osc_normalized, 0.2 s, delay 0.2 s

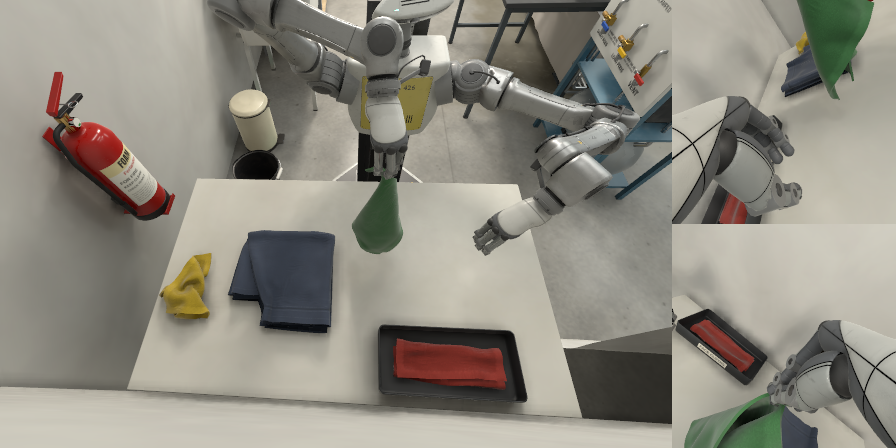R 562 -41 389, 14 1 -99, 98 12 14, 0, tips 18 46 135, 26 52 135, 9 55 137, -11 51 132. L 617 225 193, 5 -10 -99, -47 88 -11, 32, tips 15 -27 134, 25 -75 135, 7 -75 136, -12 -75 131. Base. Camera 991 -107 919, -48 -7 -87, -6 100 -4

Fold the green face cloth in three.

[0.016, 0.003, 0.006, 0.006, 0.011, -0.076, 1.00, 0.000, 0.000, 0.000, 0.000, 0.000, 0.000, 0.000, 0.000, 0.000, 0.000, 0.000, 0.000, -0.006, -0.032, 0.032, -0.053, -0.007, 0.073, 0.06, 0.000, 0.017, 0.000, 0.000, -0.018, 0.000, 0.000, -0.018, 0.000, 0.000, -0.022, 0.000, 0.000, 0.000, 0.000]
